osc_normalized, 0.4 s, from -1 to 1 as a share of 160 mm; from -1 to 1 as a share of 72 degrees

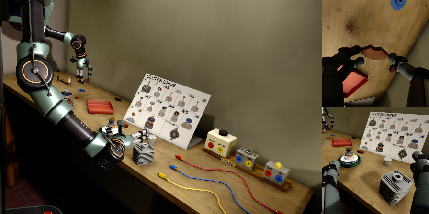R 406 -322 138, 49 87 -7, 87 -48 14, 126, tips 0 -75 146, 12 74 147, -12 74 147. L 338 420 123, 26 17 -95, 67 68 31, 46, tips 0 33 145, 12 -34 147, -12 -28 146. Base. Camera 106 -1242 599, 39 86 -33, 92 -35 17

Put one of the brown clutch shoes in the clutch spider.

[0.000, 0.000, 0.000, 0.000, 0.000, 0.000, -1.00, 0.000, 0.000, 0.000, 0.000, 0.000, 0.000, 0.000, 0.000, 0.000, -0.321, -0.481, 0.067, -0.053, 0.059, -0.046, 0.50, 0.000, 0.000, 0.000, 0.000, 0.000, 0.000, 0.000, 0.000, 0.000, 0.000, 0.000, 0.000]
